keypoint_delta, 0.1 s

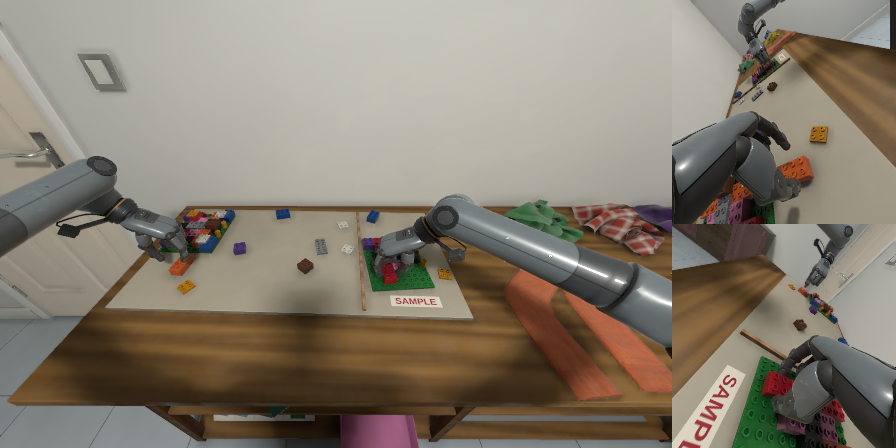R 139 466 409, -2 100 2, -99 -2 17, 12, tips 16 27 123, 25 67 124, 6 45 64, -14 43 56. L -426 439 438, 0 100 1, -99 0 -12, 26, tips 16 -17 123, 26 -76 125, 6 -44 75, -13 -40 66. Base. Head 3 38. Camera 505, 0 61 80, 100 0 0

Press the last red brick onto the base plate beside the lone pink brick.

R501510503490500499514501495t500503499i500497499m500499501r500500500 L501502504495500499504500500t500500500i500500500m500500500r500500499 B500500500
